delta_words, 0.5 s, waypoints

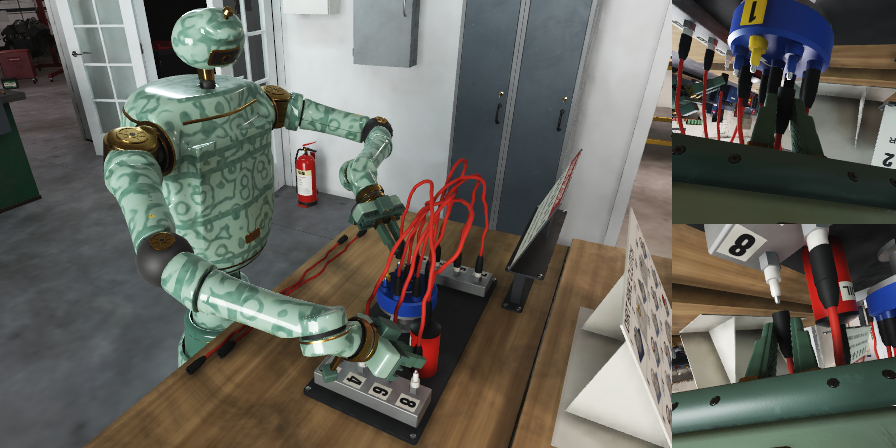R 125 586 626, 74 58 34, -41 -1 91, 16. L 129 530 913, 40 57 -72, 87 1 49, 16. Base. Camera 709, -1 46 89, 100 2 0

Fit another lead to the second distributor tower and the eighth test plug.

R down 25 near 1 close 15 L right 1 down 25 tipaway 0 close 16 B500500500
